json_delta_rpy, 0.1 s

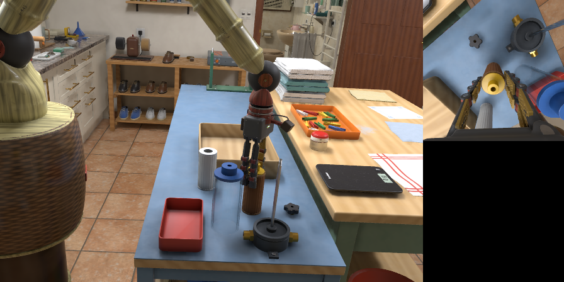R 654 -211 113, 0 -1 -100, -74 -67 0, 54. Base. Camera 241 -1096 597, 28 88 -37, 96 -28 5

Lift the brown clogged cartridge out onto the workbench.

{"arm": {"grip": 0.58}}
